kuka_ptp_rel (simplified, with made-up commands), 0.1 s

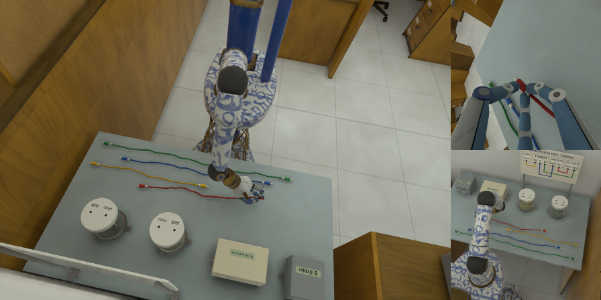R joints -6 54 -3 102 69 51 28, 508 204 61, -5 69 -72, 12 -72 -69, 12, tips 0 -21 146, 10 4 147, -9 3 146. Torso joints 572. Base. Camera 951 82 1102, -52 -4 -85, -19 98 7

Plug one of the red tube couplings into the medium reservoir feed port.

PTP_REL {A1 -0.78, A2 -1.61, A3 -1.50, A4 -0.31, A5 -2.57, A6 -0.60, A7 -0.04}
GRIP(0.0)
